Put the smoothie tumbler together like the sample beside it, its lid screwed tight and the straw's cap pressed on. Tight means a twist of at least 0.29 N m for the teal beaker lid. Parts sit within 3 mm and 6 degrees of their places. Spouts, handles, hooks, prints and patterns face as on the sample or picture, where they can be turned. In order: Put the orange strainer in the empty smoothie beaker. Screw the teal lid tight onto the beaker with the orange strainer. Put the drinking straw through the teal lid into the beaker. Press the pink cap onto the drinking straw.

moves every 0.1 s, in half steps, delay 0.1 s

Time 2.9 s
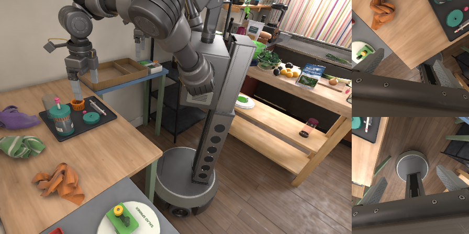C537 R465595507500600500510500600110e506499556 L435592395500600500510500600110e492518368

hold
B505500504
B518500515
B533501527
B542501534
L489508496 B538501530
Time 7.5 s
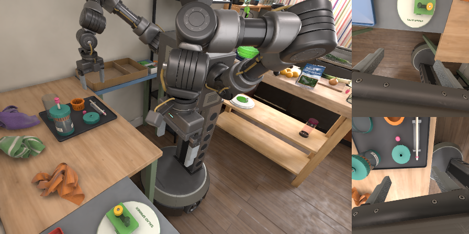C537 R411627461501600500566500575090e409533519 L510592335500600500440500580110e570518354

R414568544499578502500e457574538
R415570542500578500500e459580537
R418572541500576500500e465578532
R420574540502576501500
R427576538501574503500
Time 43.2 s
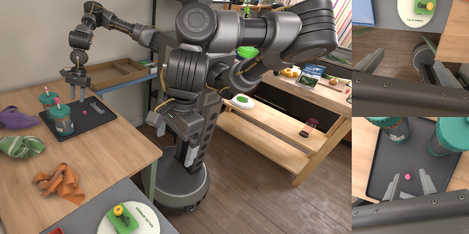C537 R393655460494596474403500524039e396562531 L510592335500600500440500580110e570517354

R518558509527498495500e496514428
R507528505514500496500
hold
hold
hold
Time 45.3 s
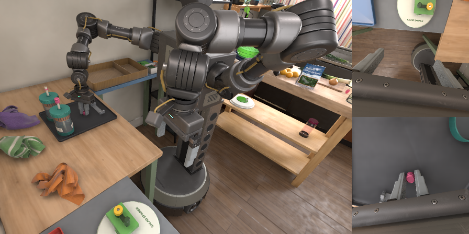C537 R395673462498599490403500524017e395572521 L510593335500600500440500580110e570518354

hold
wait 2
R500488500
R498470499
R494438498
R487414495
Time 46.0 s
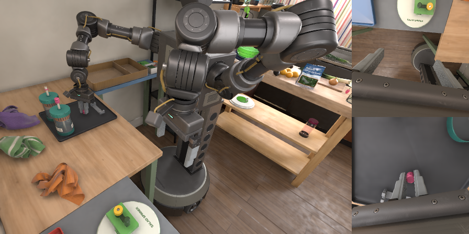C537 R395667461498599490403500524017e395569522 L510593335500600500440500580110e570518354

R477398492
R466394488e516432503
R455394484e518432498
R445396481e519438490
R440402479e517450481
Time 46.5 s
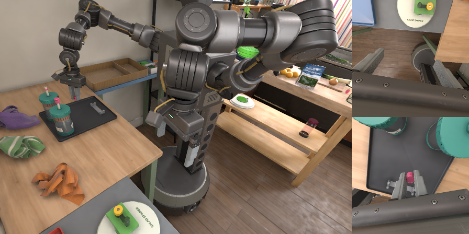C537 R387643458498599490403500524017e398554523 L510592335500600500440500580110e570517354

R434408477e519452471
R427414474e520458456
R421424472e522464444
R421444472
R427468474
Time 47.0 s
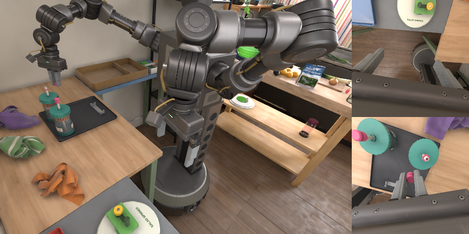C537 R371625453498599490403501524017e402546515 L510593335500600500440500580110e570518354

R445494481
R465510490
R486512497
hold
hold
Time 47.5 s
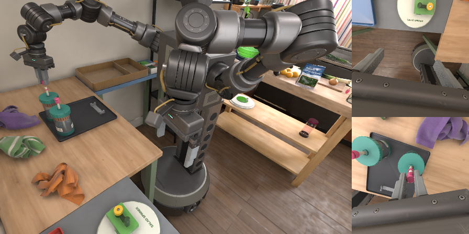C537 R362624450498599490403500524017e404547504 L510592335500600500440500580110e570518354

R500500500
hold
hold
R500504500
R501510498
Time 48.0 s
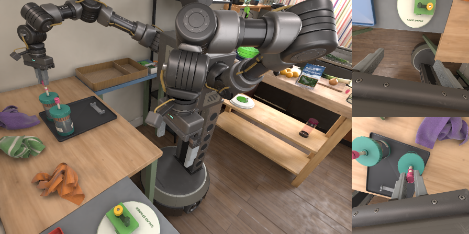C537 R362624450498599490403500524017e404547504 L510593335500600500440500580110e570518354

R501516498
R499522497
R498528499
R500534500
R500538500
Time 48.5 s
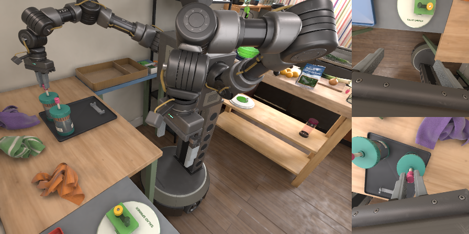C537 R361629449498600490403500524017e403549504 L510593335500600500440500580110e570518354

R502544501
R500552500
R497556501
R496546501
hold
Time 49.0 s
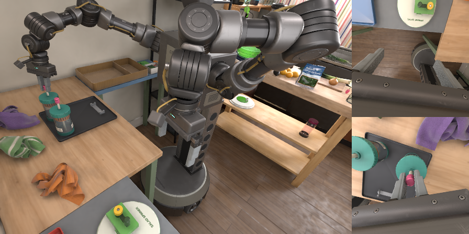C537 R362633449497599489403499524018e401553505 L511592335500600500440500580110e570518354

hold
R499518504
R497506503501500496519
R497504501
hold
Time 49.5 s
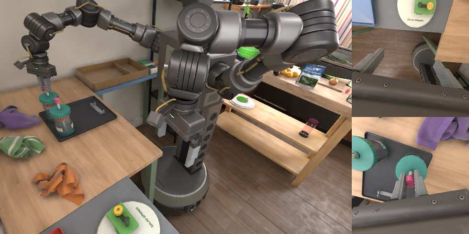C537 R361633449498599489403500524017e401553505 L510593335500600500440500580110e570518354

hold
hold
hold
R500496500
R500486500
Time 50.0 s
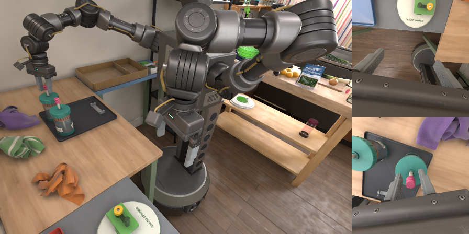C537 R361634449498599490403501524036e401553505 L510592335500600500440500580110e570518354

R502470501
R508448503e514464503
R520432505500500500524e518450510
R540424508
R560432511
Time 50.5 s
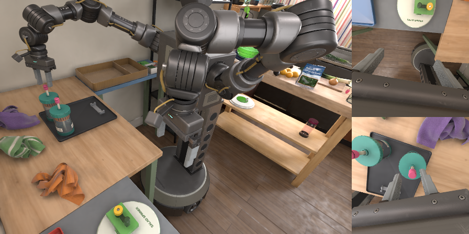C537 R363624450498599490403501524049e403547505 L510593335500600500440500580110e570518354

R557450512
R543470511
R521486505
hold
hold
